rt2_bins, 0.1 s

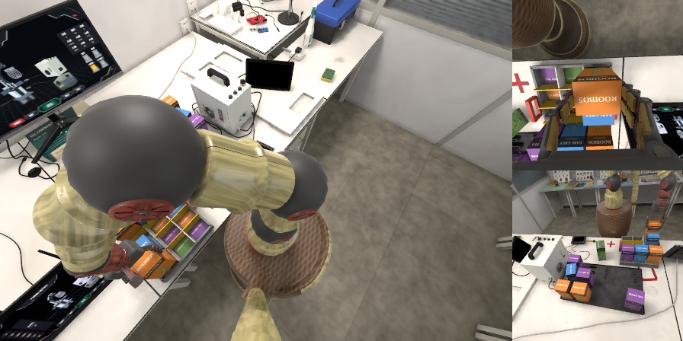R 334 303 196, 0 0 -100, 10 100 0, 80. Base. Camera 7 142 955, 23 -38 -89, -85 -53 0

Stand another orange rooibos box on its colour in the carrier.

0 129 128 124 128 128 128 107 128 128 128
